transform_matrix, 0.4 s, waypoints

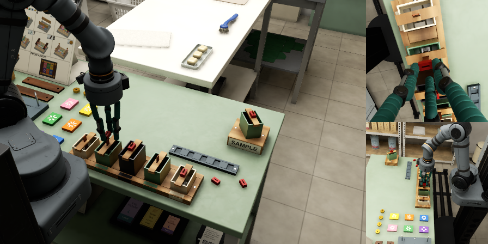R 340 -4 124, 0 0 -100, 85 52 0, 28. Base. Camera -326 -527 847, 71 31 -63, 42 -91 3
matrix: -0.524 0.852 0.000 0.340 0.852 0.524 -0.003 -0.004 -0.003 -0.001 -1.000 0.124; gripper: 0.028
base: 0.000 0.000 0.000

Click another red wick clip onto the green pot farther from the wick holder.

matrix: -0.524 0.852 0.002 0.339 0.852 0.524 -0.001 -0.003 -0.002 0.001 -1.000 0.119; gripper: 0.000
base: 0.000 0.001 0.000
